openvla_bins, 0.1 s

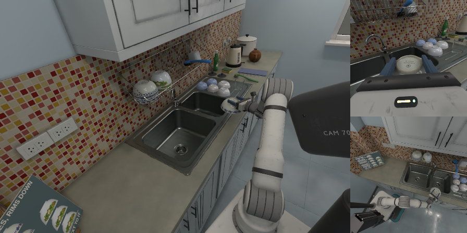R 400 -116 1204, -49 -39 78, 87 -33 37, 71. Base. Camera 1630, -8 -80 -59

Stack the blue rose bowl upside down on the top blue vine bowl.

110 119 117 128 123 123 138 128 128 128
